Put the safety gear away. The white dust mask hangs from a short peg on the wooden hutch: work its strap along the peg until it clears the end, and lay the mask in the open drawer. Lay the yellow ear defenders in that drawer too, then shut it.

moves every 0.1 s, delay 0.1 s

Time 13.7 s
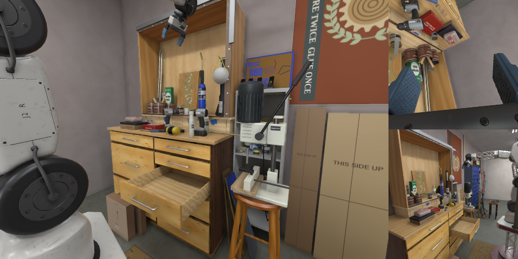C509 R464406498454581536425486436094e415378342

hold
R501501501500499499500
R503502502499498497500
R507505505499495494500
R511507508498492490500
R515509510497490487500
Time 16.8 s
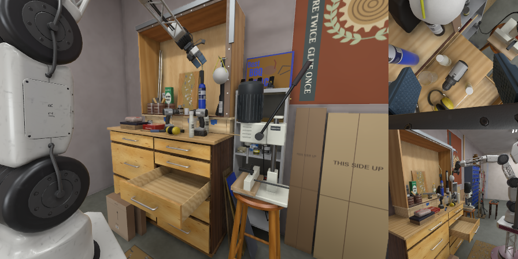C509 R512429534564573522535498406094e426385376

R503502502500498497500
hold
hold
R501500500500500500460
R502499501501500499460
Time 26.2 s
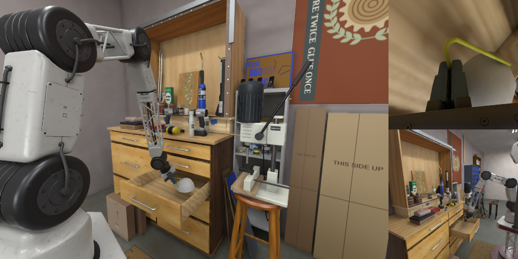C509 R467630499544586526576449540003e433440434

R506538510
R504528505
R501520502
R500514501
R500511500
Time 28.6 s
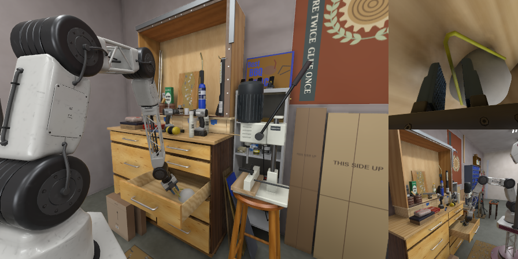C509 R465640500544586526576449541025e432447437

R489459499e490463487
R491451504e491458485
R493447505499499500540
R494444506498498501540
R494444506496497501540
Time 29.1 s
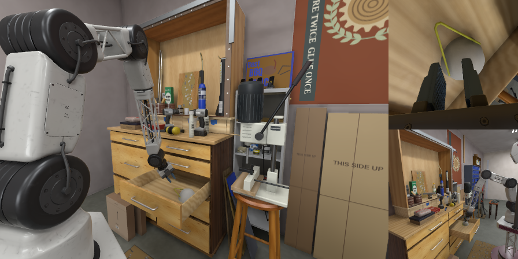C509 R460615501543586526575450542025e428425428

R494444507496496500540
R494444507495495500540
R494444506495495500540
R494444506495496501535
R494444507495496501500
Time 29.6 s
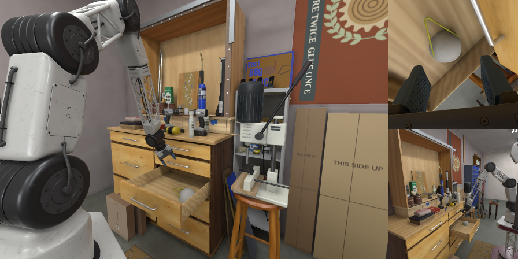C509 R457586504541588523572454552081e424403415

R495444507495496500500
R495444506495495500500
R494444506495495500500
R494443507496495501500
R495444507496496501500
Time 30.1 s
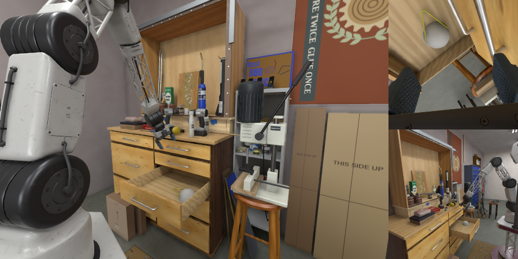C509 R454556507539590518568459561094e420390397

R496445510495495500500
R498447516495495500500
R503453524495495500500
R508462532495496501500
R513474541496496500500
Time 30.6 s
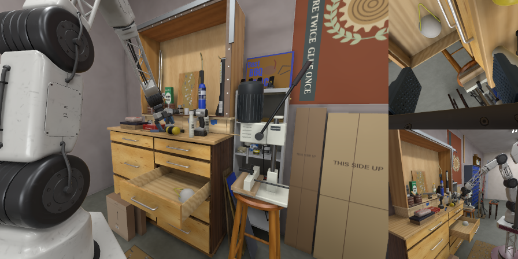C509 R453529516537592514562465570094e419386389

R516484545497496500500
R516494541497497500500
R514498534498498500500
R510501523
R506501514
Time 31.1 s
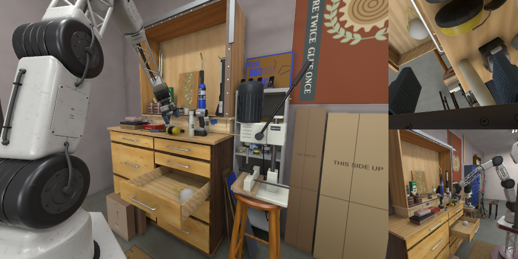C509 R460523536535593510559469575094e422391402

R503501507
hold
R500500500
hold
hold
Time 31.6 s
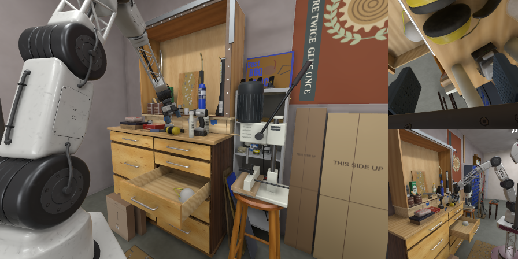C509 R461524538536593511558469575094e422392404

R497503503500498500500
R493507507500497500500
R487513512500495500500
R484517516500494500500
R485520516500494500500
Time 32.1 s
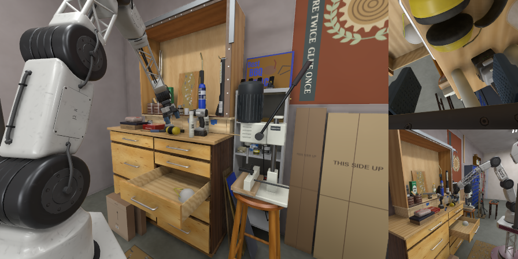C509 R458527542535593513554469578094e421394408

R489521513500495500500
R496520509500496500500
R501519507
R505519505
R506520503
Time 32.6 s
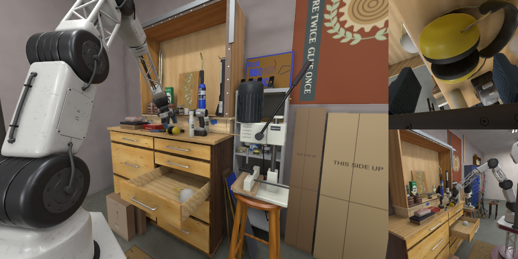C509 R454538548534593515549469582094e422398417

R507519503
R507517503
R506513502
R503510501
R501505501
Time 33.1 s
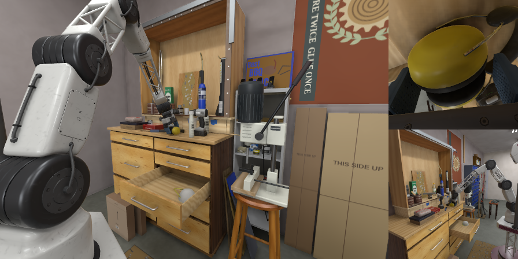C509 R458546549534593515549469582094e424402421

hold
R500500500
R500500500500500500479
R500500500
hold
hold
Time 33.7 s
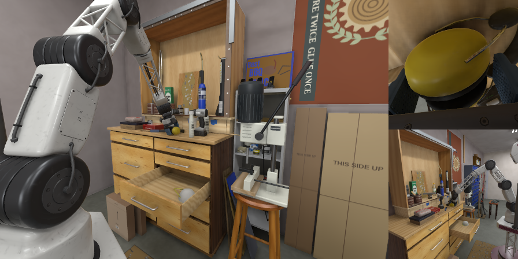C509 R458547549534593515549469582084e424402422

hold
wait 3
R499495499
R498489497
R496479494
R493473490
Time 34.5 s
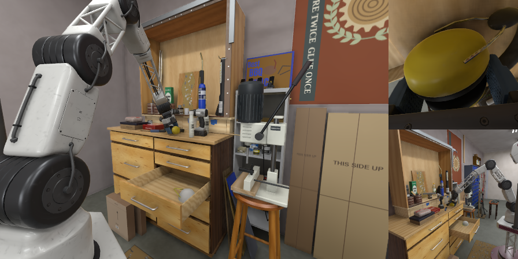C509 R457544548534593515549469582079e423400419

R488474484
R484482478
R478492469
R474498463
R470502460
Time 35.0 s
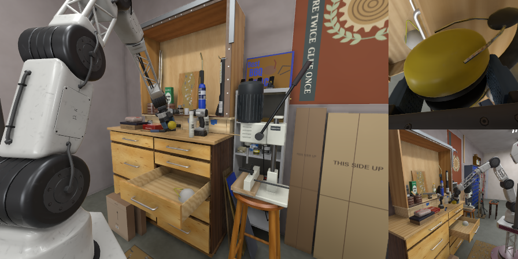C509 R449535536534593515549469582079e418392405

R470503459
R471502460
R473502463
R477502469
R482501476e494491485
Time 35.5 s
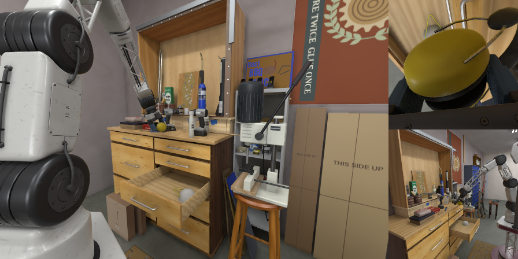C509 R435537516534593515549469582079e413387390

R488501484
R493501490
hold
R499499499
hold
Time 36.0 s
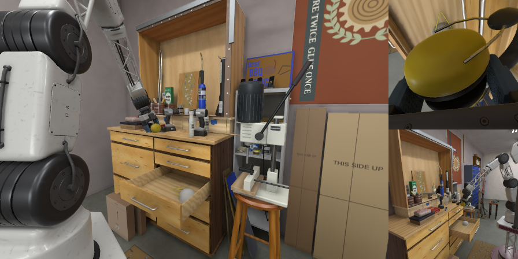C509 R430537510534593515549469582079e412385387

hold
R497505498
R495513496
R492526493
R490537491
R489547493
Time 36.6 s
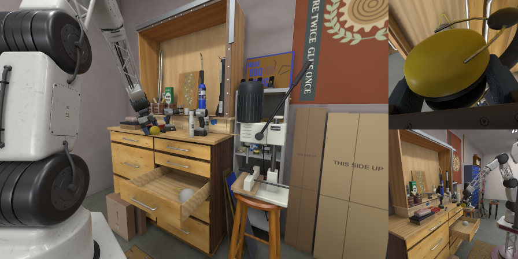C509 R428545508534593515549469582079e411387392

R491553496
R493556499
R495556502
R496556504
R496555504
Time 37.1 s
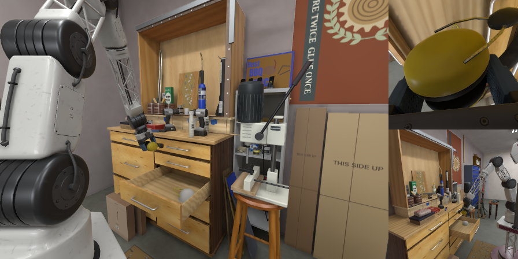C509 R424573507534593515549469582079e409399414

R496555503
R496556503
R496556503500501500500
R496555503
R497555504
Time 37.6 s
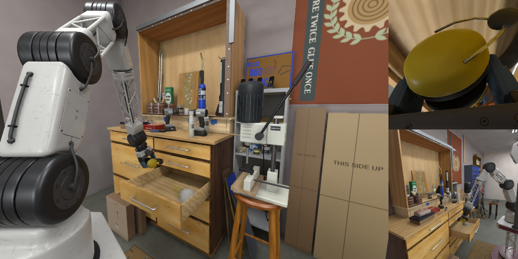C509 R422603509534593514550469581079e407417437

R498555505e498540540
R501554507
R503552509
R504545508
R504538506
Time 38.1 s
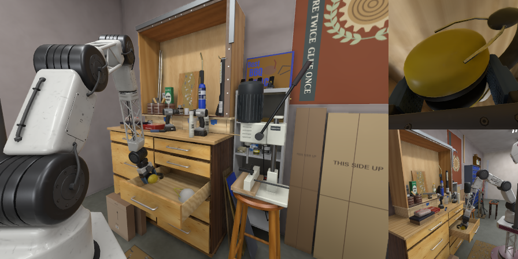C509 R422631512534593514550470581079e407439456

R503527504
R501520501
R500513500
R500509500
R500504500
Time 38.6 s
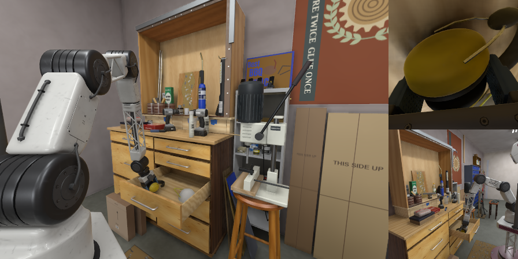C509 R423644513534593514550469581079e407448461

R500501500
hold
hold
R500500500500500500516
hold
hold
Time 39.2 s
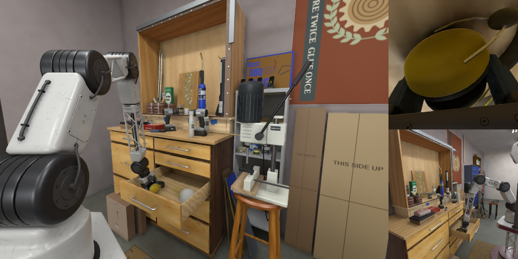C509 R423644514534593514550469581081e407448461

hold
hold
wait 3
R498494499
R495488498
R492479497
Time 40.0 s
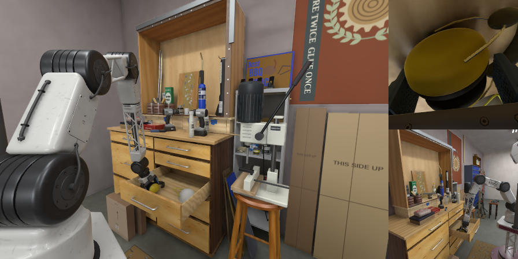C509 R422643513534593514550469581094e406446459

R490473496
R489469496501500500500
R489467496501500500460
R489462493502499501460
R488456492504498501460
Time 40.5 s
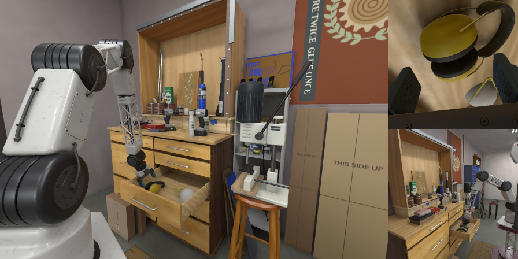C509 R417628511534593516550468581094e403432449

R485458488505498501500
R482464484504499500500e490469466
R477475477504499500460e487477469
R472486470504498501460e484485469
R468495464504498501460e482492469
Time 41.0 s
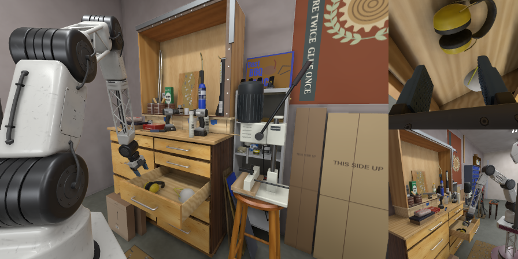C509 R407610502532591524548462579045e398418430

R466500462504499500462e480496469
R467503462504499500500e480500471
R469506465504498501500e482503474
R476514472503498501500
R483522481502499501500
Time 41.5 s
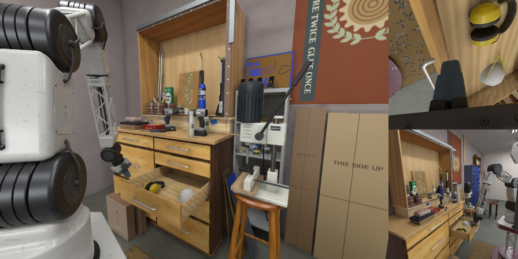C509 R391611483531590532545457578000e388419417

R490532490
R496539498501500500500
R500538501
R502532502
R502522503
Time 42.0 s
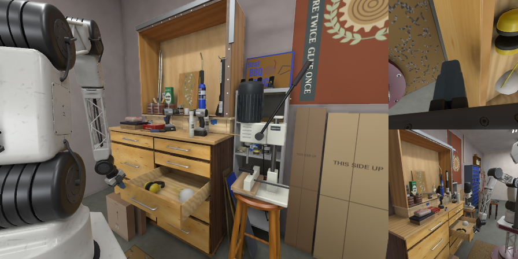C509 R387628480531589534545455577000e385434422

R501514502
hold
R500501500
hold
hold
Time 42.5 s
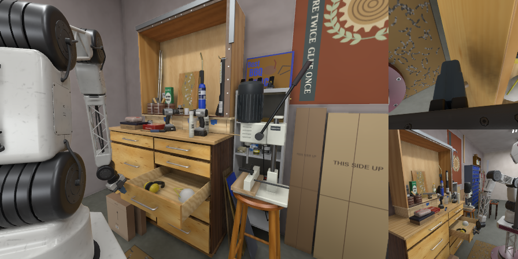C509 R388633480530589534545455577000e384438424

R503500505
R506500509e503501507
R508500513501500499500e505502508
R509500515502500499500e505503507
R511500518502500498500
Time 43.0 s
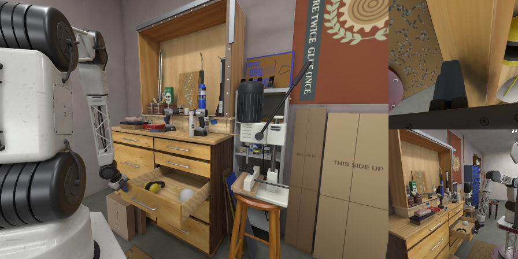C509 R391633485531588535545454577000e386438426

R515501523503500497500
R519501531504500496500
R523501536505500496500
R524500538506500495500
R525500539506500495500
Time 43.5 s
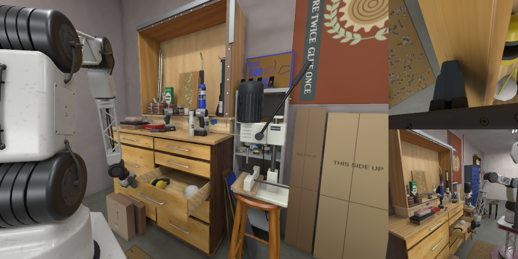C509 R401633501537583541541446573000e392443432

R524499539506500495500
R524499539506500495500
R524499539506500494500e511514516
R524499539506500494500e511514517
R524500539506500495500e511515516
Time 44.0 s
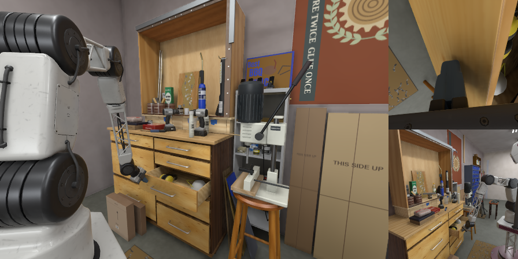C509 R413633522544575550536435567000e398451439

R524500538506500495500
R524500538506500495500
R524500538506500495500
R522499535505500495500
R518499530504500496500
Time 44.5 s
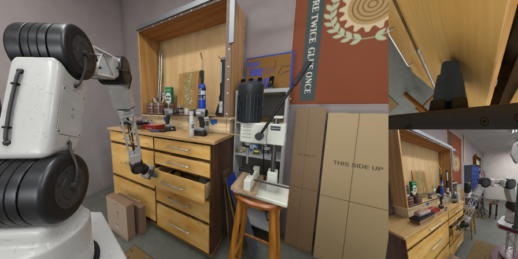C509 R425633541550565557529425560000e404459446

R514500523503500497500
R510500517
R507500511501500499500
R506500510
R506500509
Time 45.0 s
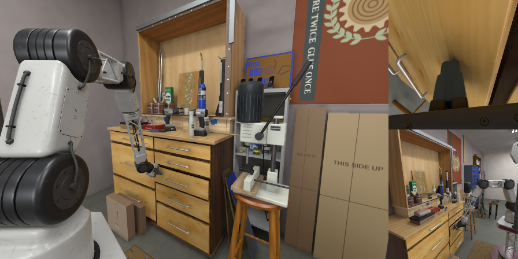C509 R431633550552562559527423557000e407463450

R506500510
R505500508
R504500507
R503500505
hold
hold
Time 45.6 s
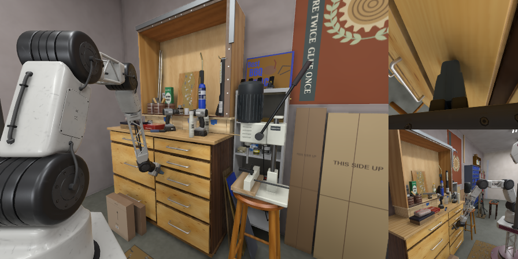C509 R432633553552562559527423558000e408463451

R500499501501501500500
R496497495
R489493483500501501500
R483490472498500502540
R479483466495500505540
R477477464491500507540
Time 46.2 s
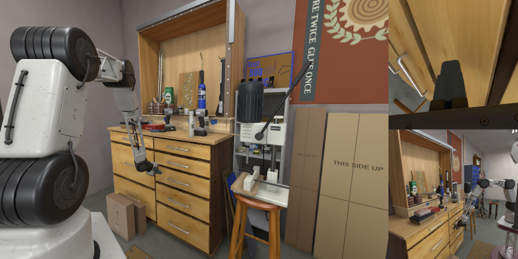C509 R428630545551564558529424559000e405456445

R477473465489500509540
R480474468489500510540
R483477473491500509540
R486482479492500507540
R490488486494500505540
